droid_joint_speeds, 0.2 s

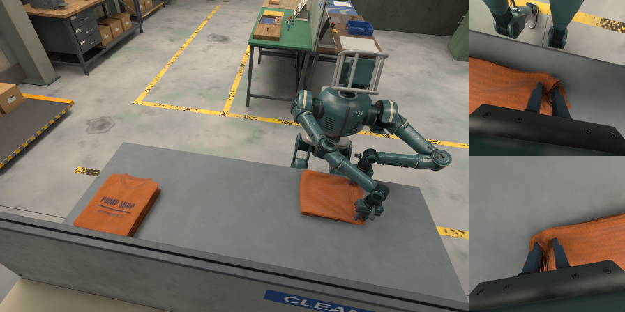R joints 81 -23 -100 34 -91 82 -123, 503 134 819, 1 -5 -100, 1 -100 5, 23. L joints 73 48 -98 139 -115 82 92, 270 134 819, 3 -6 -100, 1 100 -6, 19. Torso joints 351. Base. Camera 1303 -378 1906, -71 -12 -70, -19 98 3

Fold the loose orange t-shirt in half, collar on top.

[0.00, 0.01, 0.01, 0.00, 0.02, 0.02, -0.01, 0.88, 0.00, 0.01, 0.00, 0.01, -0.03, -0.02, 0.00, 0.91, 0.000, 0.000, 0.000, 0.00]
